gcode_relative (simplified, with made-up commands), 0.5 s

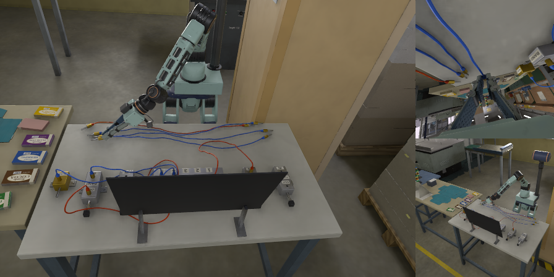R 512 -396 996, 15 -76 -63, 99 16 5, 11. Base. Camera 1406 -138 1809, -72 14 -68, 11 99 9

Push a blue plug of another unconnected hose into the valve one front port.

G91 G1 X26.6 Y56.2 Z89.8 A16.1 B-3.5 C-8.1 S0.0
